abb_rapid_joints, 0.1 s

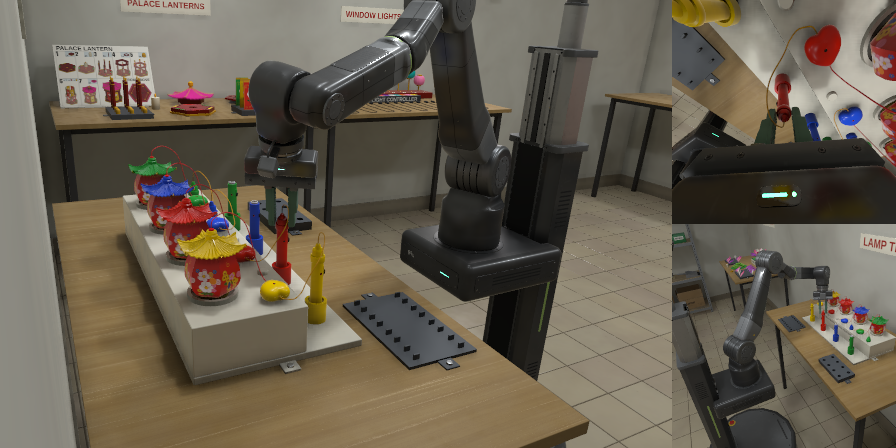R joints -24 44 62 -9 86 -34, 607 134 135, -12 -22 -97, 86 -51 1, 22. Torso joints 365. Base. Camera 977 972 460, -46 -82 -34, -88 48 5
MoveAbsJ [-23.8,43.9,62.1,-8.9,85.7,-33.5], vmax, fine, tool0;
g_MoveTo 21.7;
Set_torso [365.1];
Set_base [0.0,0.0,0.0];

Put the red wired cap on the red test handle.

MoveAbsJ [-21.9,40.4,66.7,-4.5,77.8,-35.5], vmax, fine, tool0;
g_MoveTo 18.8;
